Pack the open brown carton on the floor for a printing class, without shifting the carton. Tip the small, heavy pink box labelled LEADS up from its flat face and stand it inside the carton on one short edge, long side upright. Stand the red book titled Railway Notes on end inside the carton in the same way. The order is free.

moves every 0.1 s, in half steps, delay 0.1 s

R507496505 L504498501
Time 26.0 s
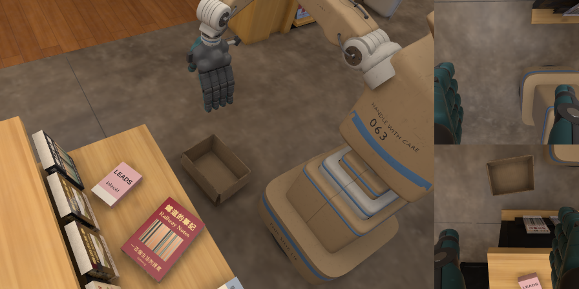C555 R510689442500600500553500415156t500404681i543593684m514593684r486593684l457593684e567611501 L629688258500600500447500585156t500597680i543407683m514407683r486407683l457407683e706651248

E498489
E492464
E486433
E481410
E480405
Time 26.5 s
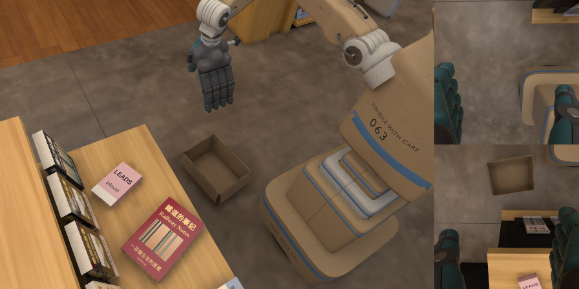C555 R510689442500600500553500415156t500404681i543593684m514593684r486593684l457593684e567612502 L630688258500600500447500585156t500597680i543407683m514407683r486407683l457407683e706652248

E483423
hold
hold
hold
hold
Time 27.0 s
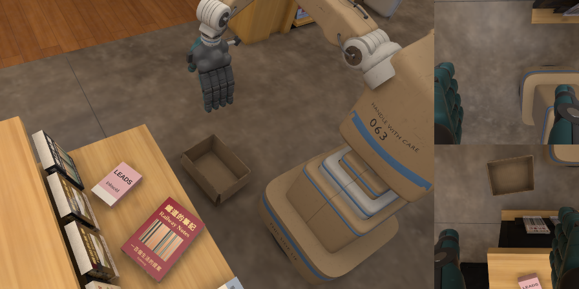C555 R510689442500600500553500415156t500404681i543593684m514593684r486593684l457593684e567612502 L629688258500600500447500585156t500597680i543407683m514407683r486407683l457407683e706652248

hold
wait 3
R508496503498500500500
R508496495494498500500
R507498487490496501500
R508502479488496501500
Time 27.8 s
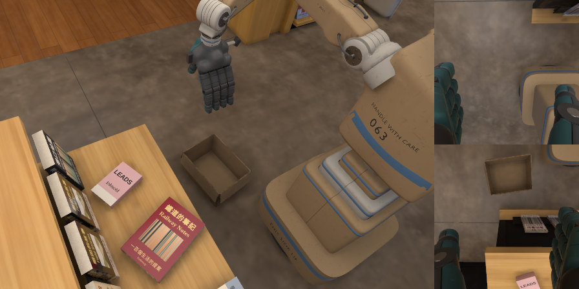C555 R510690440500600497554498416156t500404681i543593684m514593684r486593684l457593684e567612501 L629688258500600500447500585156t500597680i543407683m514407683r486407683l457407683e706652248

R509502469484494501500
R507502460478492500500
R508500452474492500500
R507498442470492502500
R505496436466492503500
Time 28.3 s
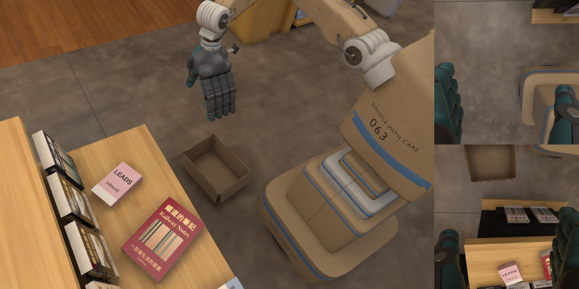C555 R510691428501598478560482422156t500404681i543593684m514593684r486593684l457593684e567615502 L629688258500600500447500585156t500597680i543407683m514407683r486407683l457407683e706652248

R504490430462492503500
R502482426457492505500
R498476422455494508500
R494468421453498510500
R488460421451500510500
